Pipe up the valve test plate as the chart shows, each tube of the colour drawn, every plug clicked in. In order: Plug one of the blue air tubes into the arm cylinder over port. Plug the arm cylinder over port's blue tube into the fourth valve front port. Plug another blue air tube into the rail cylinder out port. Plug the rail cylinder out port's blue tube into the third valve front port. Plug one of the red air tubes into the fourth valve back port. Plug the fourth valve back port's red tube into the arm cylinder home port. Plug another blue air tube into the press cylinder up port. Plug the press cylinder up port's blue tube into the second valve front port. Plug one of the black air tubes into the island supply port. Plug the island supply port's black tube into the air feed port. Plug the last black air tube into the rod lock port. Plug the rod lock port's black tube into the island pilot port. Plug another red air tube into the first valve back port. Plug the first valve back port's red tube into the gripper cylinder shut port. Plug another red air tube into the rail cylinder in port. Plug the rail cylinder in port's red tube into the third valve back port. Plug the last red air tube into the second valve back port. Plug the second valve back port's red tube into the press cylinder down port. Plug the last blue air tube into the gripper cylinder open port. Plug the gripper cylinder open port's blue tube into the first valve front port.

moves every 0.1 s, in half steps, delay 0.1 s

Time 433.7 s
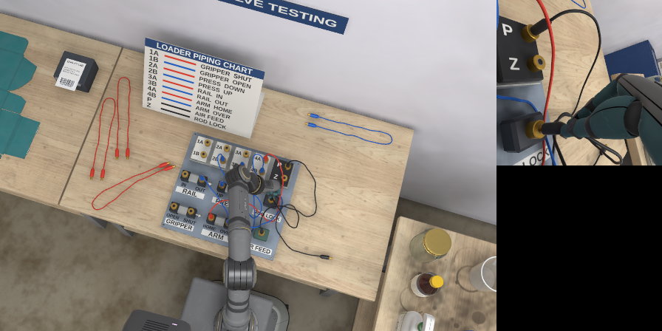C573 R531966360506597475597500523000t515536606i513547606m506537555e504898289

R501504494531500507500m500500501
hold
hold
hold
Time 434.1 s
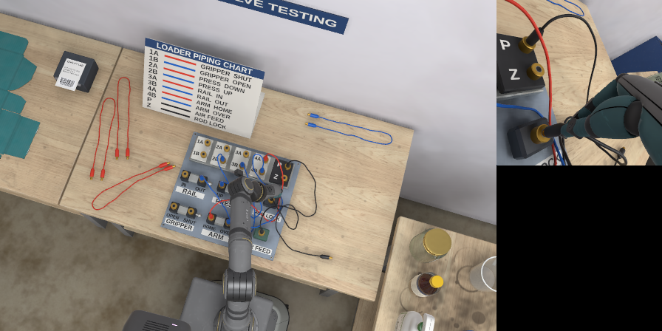C573 R531967359502600491597500523000t515536606i513547606m506538555e504894281

hold
hold
R503506503
R505508503
R505514503
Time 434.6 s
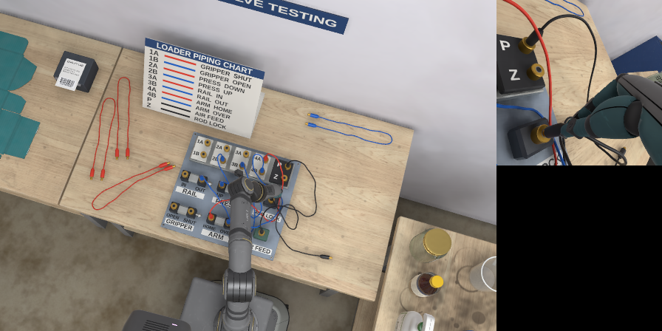C573 R531967360502600492597500523000t515536606i513547606m506538555e504894281

R504518501
R502522500
R500524500
R500528500
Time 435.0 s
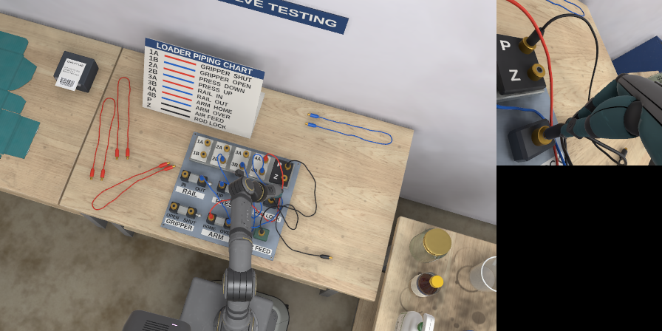C573 R532968360502600492597500523000t515536606i513547606m506538555e504894281

R500532500
R502528500
hold
hold
